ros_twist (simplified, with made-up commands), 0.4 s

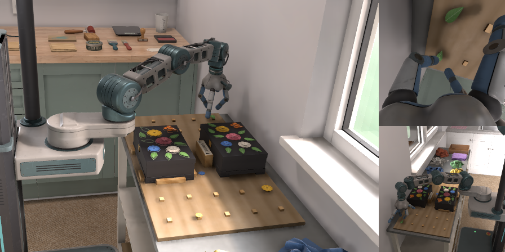R 678 346 86, 5 12 -99, -89 45 1, 25, tips 0 -22 157, 124 0 138, 0 22 157, -124 0 138. Base. Camera 45 -1431 837, 26 87 -42, 96 -26 7

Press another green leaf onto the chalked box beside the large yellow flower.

twist: {linear: {x: 0.008, y: 0.010, z: -0.027}, angular: {x: 0.01, y: 0.00, z: 0.04}}
gripper: {position: 0.026}
thumb: {thumb_x: 0.000, thumb_y: 0.000, thumb_z: 0.000}
index: {index_x: 0.000, index_y: 0.000, index_z: 0.000}
middle: {middle_x: 0.000, middle_y: 0.000, middle_z: 0.000}
ring: {ring_x: 0.000, ring_y: 0.000, ring_z: 0.000}
cmd_vel: {linear: {x: 0.000, y: 0.000}, angular: {z: 0.000}}
